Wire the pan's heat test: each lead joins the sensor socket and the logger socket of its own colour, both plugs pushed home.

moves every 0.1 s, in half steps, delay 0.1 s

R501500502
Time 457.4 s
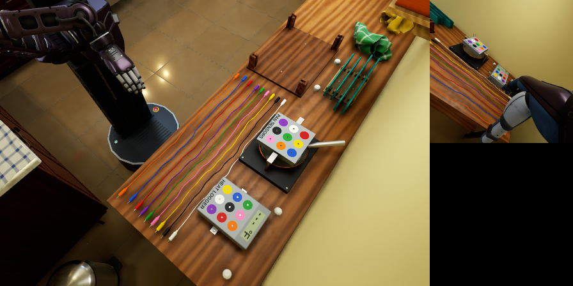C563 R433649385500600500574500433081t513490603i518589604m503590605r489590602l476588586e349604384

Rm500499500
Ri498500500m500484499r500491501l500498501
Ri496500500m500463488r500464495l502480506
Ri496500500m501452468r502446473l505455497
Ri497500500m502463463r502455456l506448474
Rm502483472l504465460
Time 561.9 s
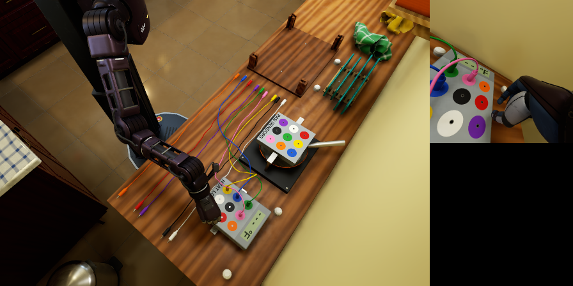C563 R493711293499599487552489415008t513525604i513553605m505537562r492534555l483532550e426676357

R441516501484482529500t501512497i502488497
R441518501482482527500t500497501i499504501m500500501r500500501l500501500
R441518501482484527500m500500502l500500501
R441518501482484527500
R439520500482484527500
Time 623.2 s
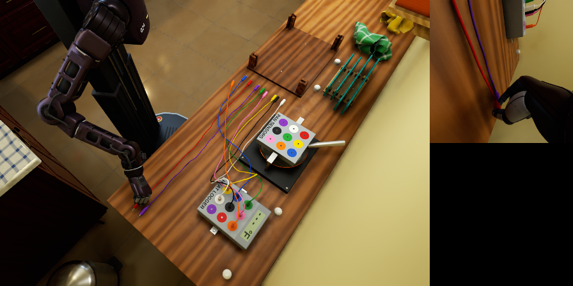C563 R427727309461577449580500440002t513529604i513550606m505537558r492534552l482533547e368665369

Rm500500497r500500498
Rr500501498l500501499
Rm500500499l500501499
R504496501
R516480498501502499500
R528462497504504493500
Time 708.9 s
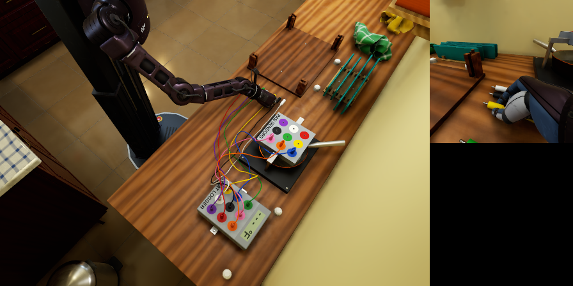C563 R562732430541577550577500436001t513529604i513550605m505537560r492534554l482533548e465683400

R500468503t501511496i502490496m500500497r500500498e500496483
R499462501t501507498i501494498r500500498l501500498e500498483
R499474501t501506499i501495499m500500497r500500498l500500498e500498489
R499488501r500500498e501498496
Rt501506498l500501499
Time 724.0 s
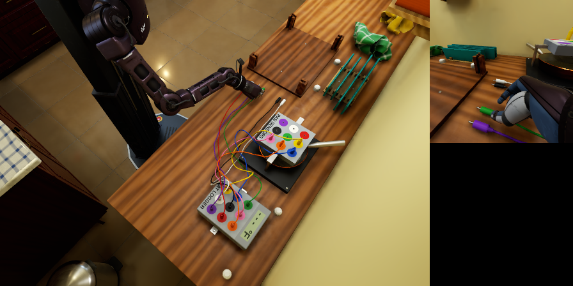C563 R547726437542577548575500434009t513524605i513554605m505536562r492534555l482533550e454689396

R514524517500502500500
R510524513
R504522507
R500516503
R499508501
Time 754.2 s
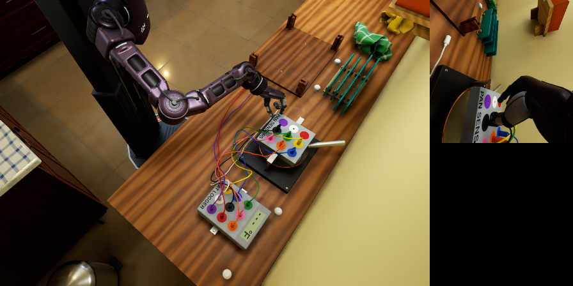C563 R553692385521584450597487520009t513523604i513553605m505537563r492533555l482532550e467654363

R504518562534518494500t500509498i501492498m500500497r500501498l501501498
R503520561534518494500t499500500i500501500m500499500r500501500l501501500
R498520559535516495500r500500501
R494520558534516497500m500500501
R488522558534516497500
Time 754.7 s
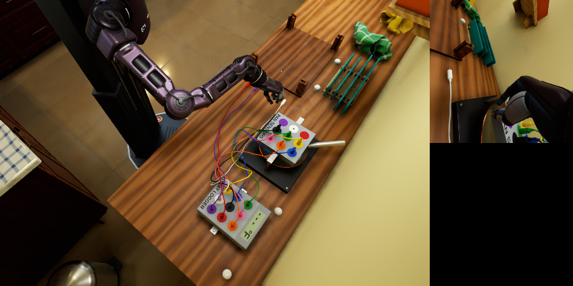C563 R554697401519595476598480498006t512526604i513552605m505536562r492534555l482533549e469662371

R484522557532516495500e493528519
R480522556535516495500
R474522553535516495500
R470524551534518497500
R466526550534518497500
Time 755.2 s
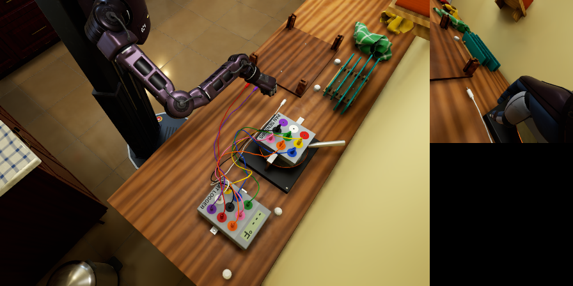C563 R549703416521598504595480477008t512524604i513553605m505537562r492534556l483533550e465671376

R464526549532516495500
R461524546534516494500
R460524545535516495500
R458526543534516497500
R460528545534516497500e458536518
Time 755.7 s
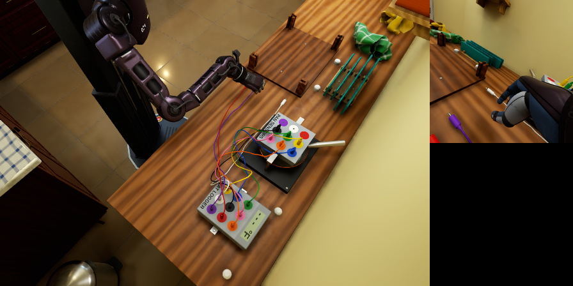C563 R540710429528591531589487457008t512524604i513553605m505537562r492534556l483533550e455682381

R461530546532516495500e458536521
R465530542531516497500
R470532537528514497500
R474536536521510498500
R485536530511506497500
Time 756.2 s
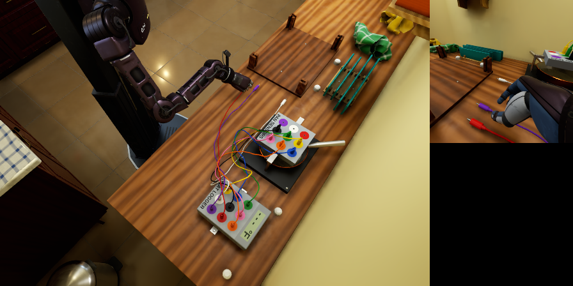C563 R531718440536579550582499443008t512524604i513554605m505537562r492534556l483533550e444691387

R496532521504502499500
R500520511
hold
hold
hold
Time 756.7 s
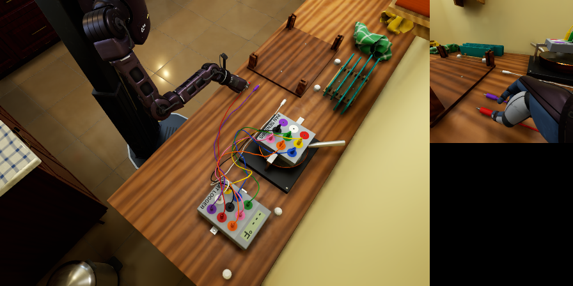C563 R530723444537576553581500442008t512524604i513553605m505537562r492534556l483533550e443693390

hold
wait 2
R507508510
R514518517500502500500
R516524521
R516524521
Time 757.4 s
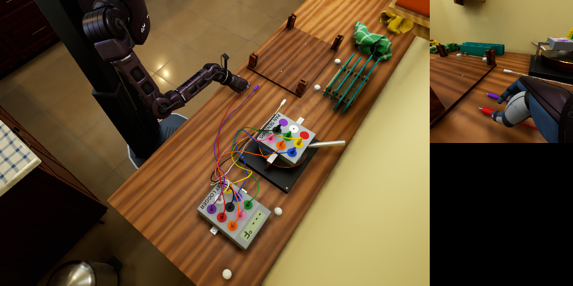C563 R532727447538576552581500441008t512524604i513554605m505537562r492534556l483533550e444693394

R513524515
R507524513
R503522508
R500518503e503498506
R499510501e503498500
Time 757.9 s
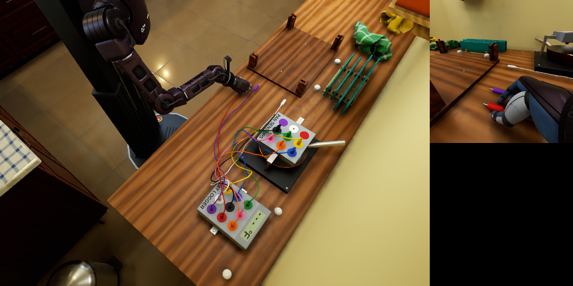C563 R534732449538576552581500441008t513524604i513554605m505537562r492534556l483533550e445694398

Re501500501
hold
Ri499501500
Rt499504500i500496500
hold
hold
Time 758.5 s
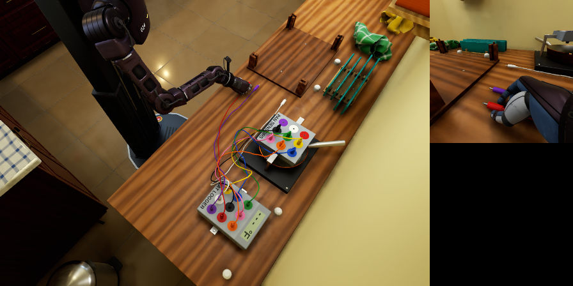C563 R534732449538576552581500441006t514526604i513552606m505537562r492534556l483533550e445694398

Rt499504500i500494500
Rt499504500
R500506503499502501500t499501500i500498500
Rt500505498i501494497r500500499
Rt501511496i502489495m500500497r500500497l500500498
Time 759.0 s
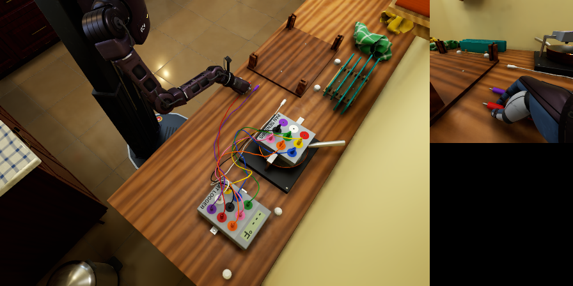C563 R534732449538576552580500440003t513528605i513550606m505537562r492534556l483533550e446694398

R499504501t500514495i502486494
R499496501i502488495
R499486501m500500497r500500498l500500498
R500470503t501511497i502490497r500500498
R500460503t501507498i501494498r500500498l501500498
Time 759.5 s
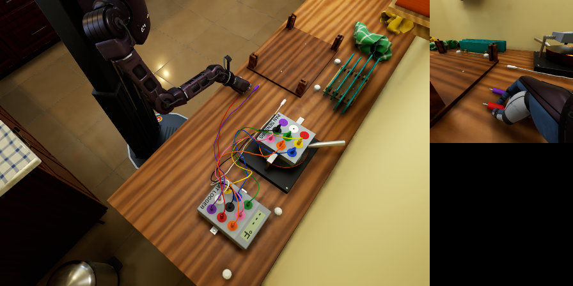C563 R534730449538577552580500440002t513529604i514549605m505537558r492533552l482533547e446694398

R499472501t501505499i500495499m500500498r500500498l500500498
Rm500500498r500501498
Rl500501499
Rt501506498
hold
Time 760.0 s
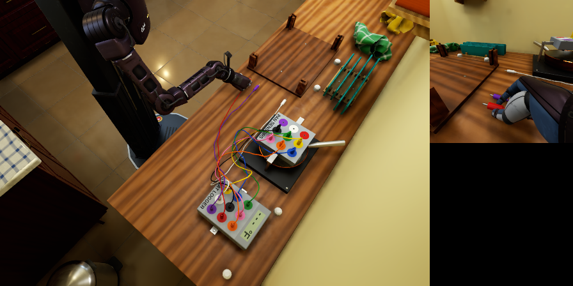C563 R534726449538577552580500440003t513528605i513549606m505537555r492534550l482534545e446693397

hold
R506480491497498500500e512490481
R511458480492496500500
R518446470483492500500
R521444467476488502500
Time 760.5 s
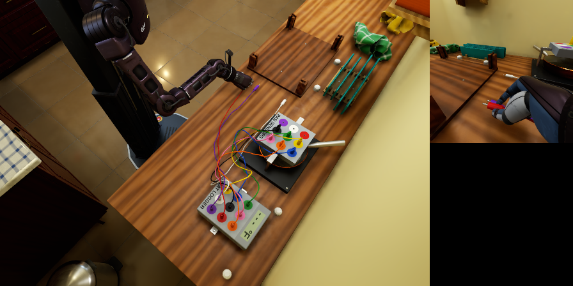C563 R536719445536580548582497443003t513528604i513549606m505537555r492534550l482534545e450690392

R522442466470484505500
R525442463466482506500
R526446459465482505500
R526448456466484503500
R527452454466484503500e540450467
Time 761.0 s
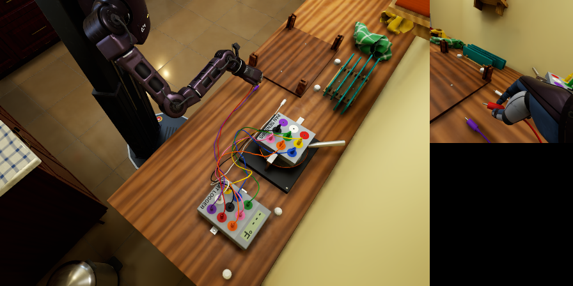C563 R543705433527592527590486459003t513528604i513549606m505537555r492534550l482534545e461680384

R529454453465482505500
R530458449465484505500
R532462447466484503500
R530466449466484503500
R530468446466482503500
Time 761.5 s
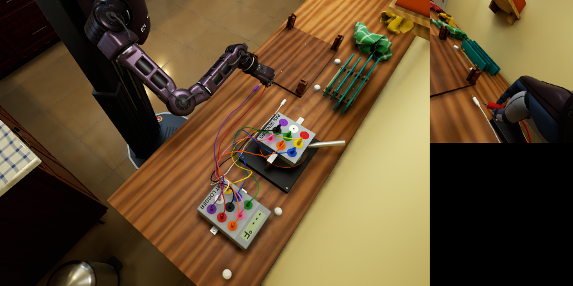C563 R551695418521598500596479479003t513528604i513549606m505537555r492534550l482534545e470667377

R532472444466482503500
R533476443466484503500
R533476443466484503500
R532478444465484505500
R531478441465482505500t501506499r500501500
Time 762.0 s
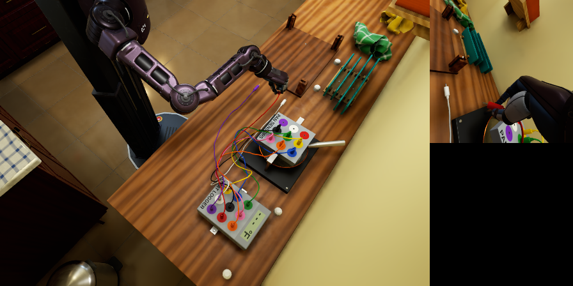C563 R560688401520594473598480501003t513528604i513549606m505537555r492534550l482534545e474657373

R531480441466482503500t501507498i501493497r500501499
R531482441466484503500t501506498i501495498e510466490
R531484441466484503500t501507498i501493498m500500499e513466493
R533486440466484503500t501506498i501495498l500500499
R533490440466482503500t500506498i501494498
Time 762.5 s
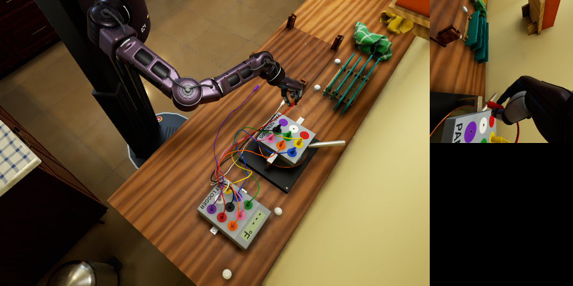C563 R569684384522582448597488522003t514528604i513549605m505537555r492535549l482534545e477649371

R532496444466482503500t500508498i501493498
R530504446469484503500t500509497i501491497m500500499r499501499
R527514449473488502500t500510497i502490497l500501499
R523520456479490502500t500511497i502488496m500500499
R518524467489494500500t500512496i502487495r500500499
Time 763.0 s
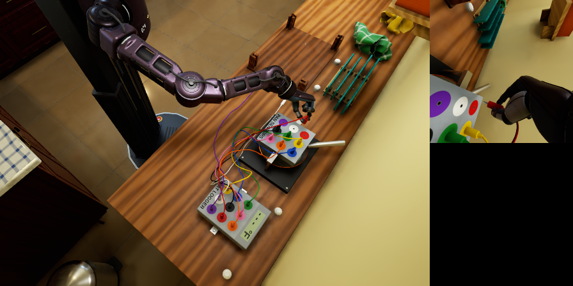C563 R577686368527567431593499536002t514529604i514549605m505537554r491536548l482535543e480646373

R510524479496498499500t500511497i502489496m500500499
R503516491t499507498i501494498
Rt499505498i501495498m500500501
Rr500500501l500499501
hold
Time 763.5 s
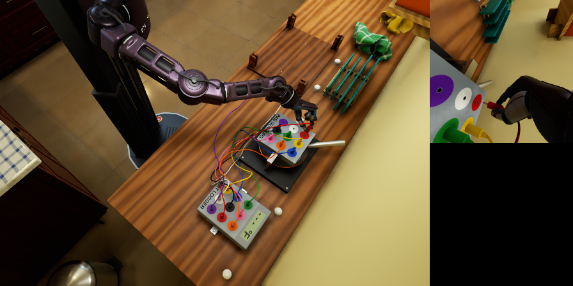C563 R579689365528566430593499537003t514528604i513549605m505537554r491536547l482535543e480648376

Rm500500501r500500502
hold
hold
R497506500499500507500
R497510500497500511500
R497510503
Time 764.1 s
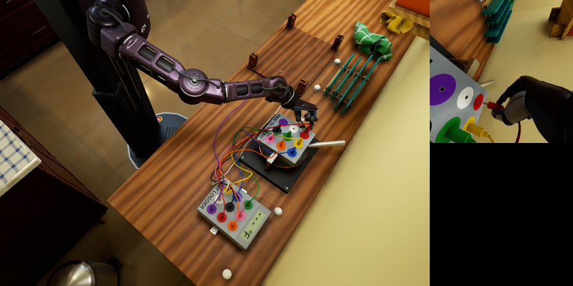C563 R579691365526567430593503537003t514528604i513549605m505537555r491536549l481534544e481647377

R497506503500500503500
R499504501
R499504501
R497506503
R497506503
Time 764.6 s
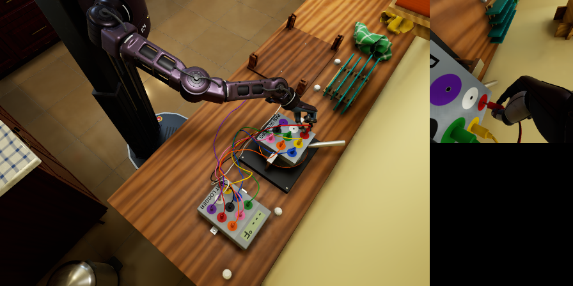C563 R579693365525567430593504537003t514528604i513549605m505537555r491536549l481534544e482648378

R497504503
R497504503
hold
Rt501507498i501493498l501500501
R499500501t501508498i501492498r500500499l501500500
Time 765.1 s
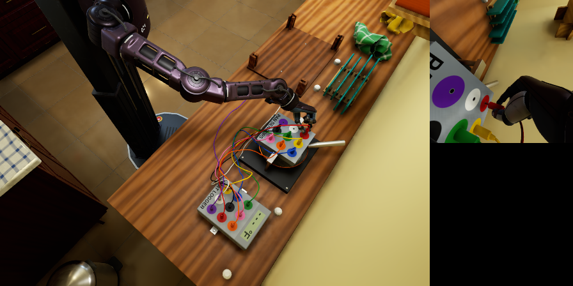C563 R579694365525567430593504537003t513528604i513549605m505537555r491536549l482534544e482648379

Rt501510497i501491497m500500499
Rt502513496i502487495r500500498
R499504501t503520492i504480491
R499506501t503522491i504478490m500500499l500501499
R499510501
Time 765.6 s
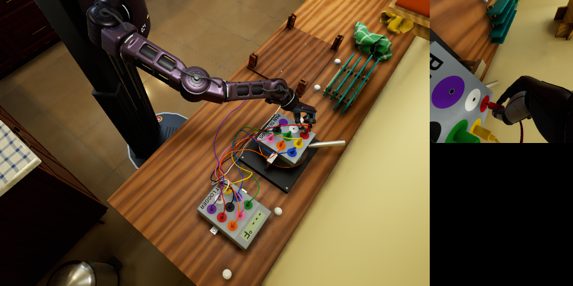C563 R579694365525567430593504537001t513529604i513548605m505537554r491536548l482534544e482648379

R497512500
R497512500
R497512497
hold
hold
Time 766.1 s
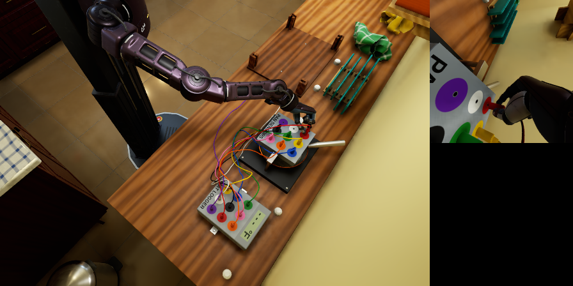C563 R579695365525567430593504537000t512530604i514549605m505537553r491536547l482535543e482649380

hold
hold
Rt506521491r500501499
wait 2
R497500500
R499494501t504516494i503483493
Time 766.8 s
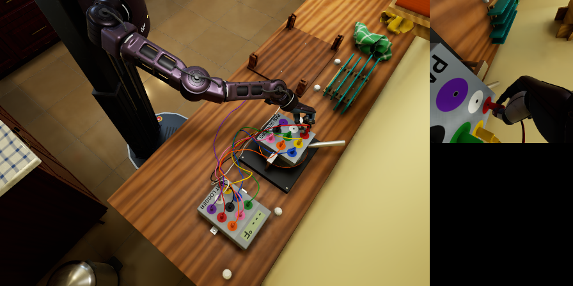C563 R579695365525567430593504537001t513530604i514549605m505537553r492537547l482535543e482649379

R500494500t501506498i501494498
R499496501t498499500i498501500
Rt498497500i494504500
Rt499495500i497505500
Rt499493500i498507500m500499504r500498502l500498502
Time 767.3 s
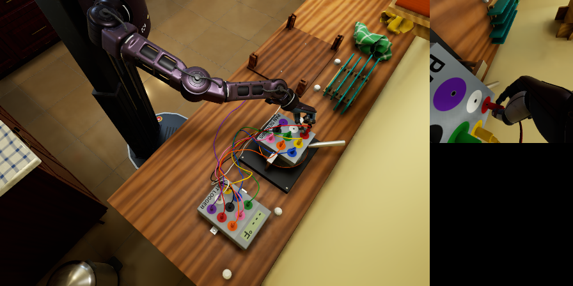C563 R579694365525567430593504537004t513527604i514551605m505537553r492537547l482535543e482648379

Rt500495500m500499506r500499503l501498503
Ri499503500m500499505r500499504l500499504
R499498501r500499503l500499503
R500494489497500497500m500500502r500497504
R500492475497500494500r500498503l500500501
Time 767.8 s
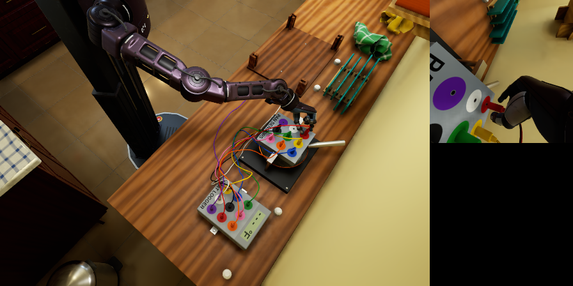C563 R579694365525567430593504537012t513522604i513557606m505536559r492535551l482533547e482648379

R497494469498500493500m500500502l501500501
R494498472498498493500m500500502r500500501l501500501
R494504483r500500502l500500501
R494512492m500501502l500500502
R497516497m500501503r500501501
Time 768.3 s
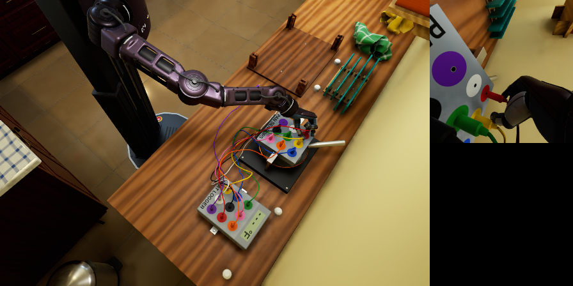C563 R579694359529564429593500538012t513522604i513557606m505536561r492533555l482533548e480649376

R497520500500502500500t500500501
R499526504
R501532504t500499501
R501534504
R501534501m499500504
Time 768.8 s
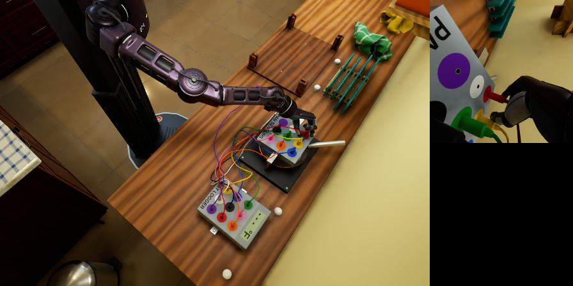C563 R579695360529564429593499537013t513522605i513557606m506537560r492534555l482533550e481650379

Rm499500504
R499526496m499500506
hold
hold
R499512496m500501506
R499498499m500501507
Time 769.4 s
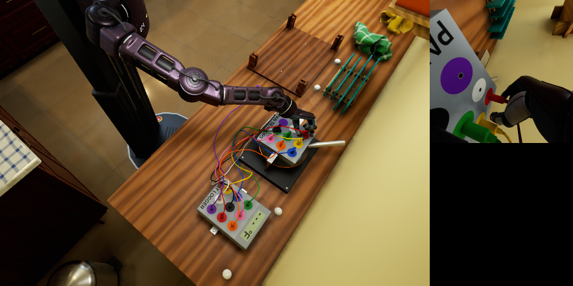C563 R579696360529564429593499537013t513522605i513557606m505536560r492534555l482533550e481650379

R503482511
R503470531e503482494
R500464558m500500503
R496470582t500503500i500499500m500500498
R507490596t500507498i500494498m500500496
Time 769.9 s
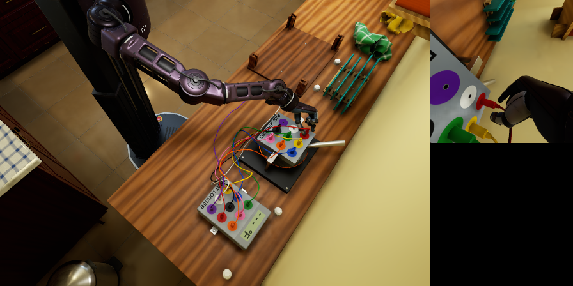C563 R579690368528564429593500537013t513522605i513557606m505537567r492534555l482533550e482648378

R519510599t500502500i500499500m500500496
R513528593504502499500i500499500
R496536579510506498500
R488528553520510497500
R489518531530514495500
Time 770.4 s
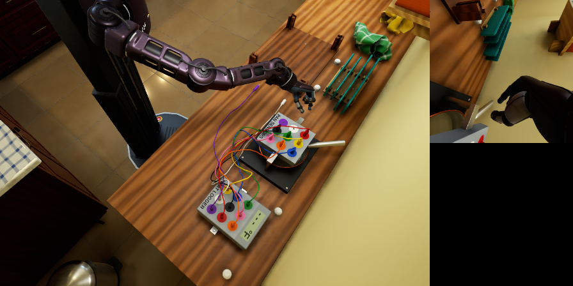C563 R581696391527568431594498534009t513524605i513554605m505537563r492534555l482533550e486652391

R489512520534516497500
R489512520534516497500
R490512519534516497500
R490512519532516495500
R489512517532516495500
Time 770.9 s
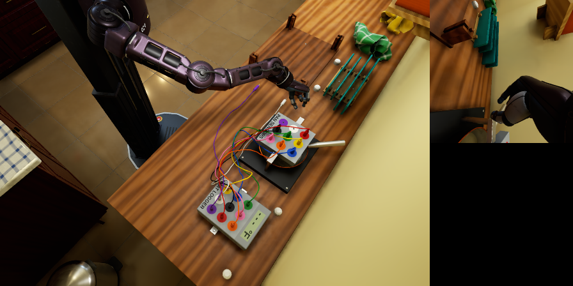C563 R579700397521585452597486517009t513524605i513554605m505537563r492534555l482533550e484655391

R488514519535516495500e493510490
R489512517534516497500
R486514517532516495500
R486514517532516495500
R488514516532516495500
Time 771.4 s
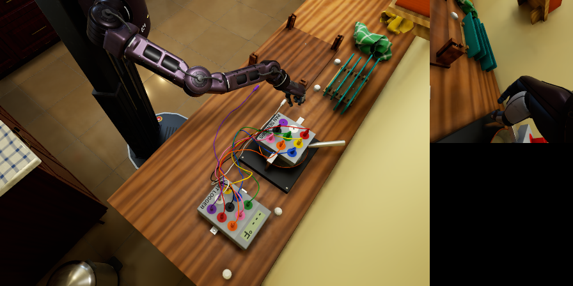C563 R576704402519595477598480497009t513524605i513554605m505537563r492534555l482533550e481659389

R488516516534516497500
R486516517534516497500
R486516517532518495500
R486516517532518495500
R489516517532516495500
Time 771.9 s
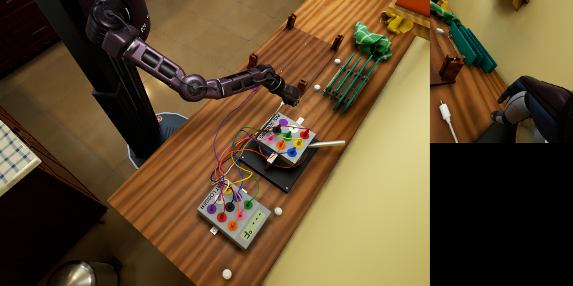C563 R573709407521598504595480475009t513524605i513554605m505537563r492534555l482533550e477665388

R489516517534516497500
R488520516534516497500
R488520516532516495500
R489520517534516494500
R489520517532516495500
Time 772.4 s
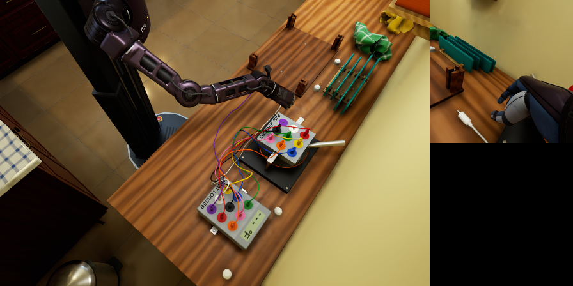C563 R570714411528591530589487456009t513524605i513554605m505537563r492534555l482533550e472672389

R490520516532516495500e483520503
R492520514530516495500
R493520513525512497500
R495520514521510498500
R497526514513506498500
